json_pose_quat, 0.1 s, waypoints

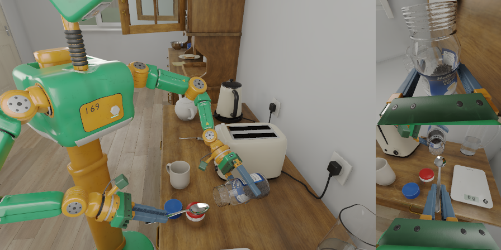R 385 -21 899, 50 70 -51, 82 -58 0, 10. L 539 207 899, 86 -24 -46, -41 23 -88, 73. Camera 692 -283 1419, -56 67 -49, 77 64 1
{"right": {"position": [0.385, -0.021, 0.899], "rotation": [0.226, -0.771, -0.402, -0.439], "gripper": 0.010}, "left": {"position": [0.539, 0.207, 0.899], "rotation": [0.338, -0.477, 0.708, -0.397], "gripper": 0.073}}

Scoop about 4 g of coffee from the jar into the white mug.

{"right": {"position": [0.375, -0.019, 0.905], "rotation": [0.230, -0.769, -0.402, -0.440], "gripper": 0.000}, "left": {"position": [0.537, 0.207, 0.894], "rotation": [0.347, -0.462, 0.723, -0.380], "gripper": 0.064}}
